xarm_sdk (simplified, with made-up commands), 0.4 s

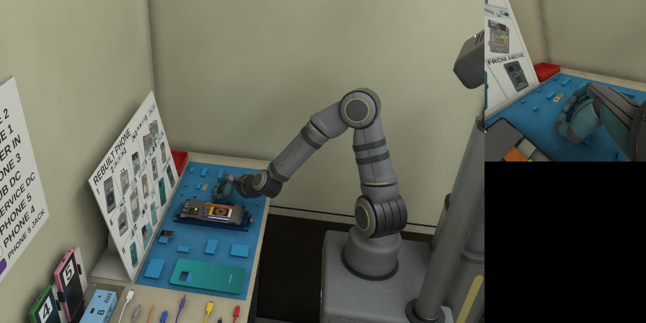R 506 -150 8, 71 13 -69, 18 -98 -1, 0, tips 15 30 90, 16 47 91, 5 37 54. Base. Camera 265 979 928, 12 -81 -57, -99 -16 3
arm.set_servo_cartesian([506.3, -150.5, 8.4, -179.5, -46.1, 10.0])
arm.set_gripper_position(0)
arm.move_thumb(15.1, 30.4, 90.3)
arm.move_index(16.0, 46.8, 91.4)
arm.move_middle(5.5, 37.2, 54.3)
base.move(0.0, 0.0, 0.0)

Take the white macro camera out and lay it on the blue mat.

arm.set_servo_cartesian([506.3, -151.1, 6.6, -179.6, -46.1, 10.1])
arm.move_thumb(15.1, 33.7, 88.5)
arm.move_index(15.6, 44.1, 90.1)
arm.move_middle(5.5, 37.2, 54.9)
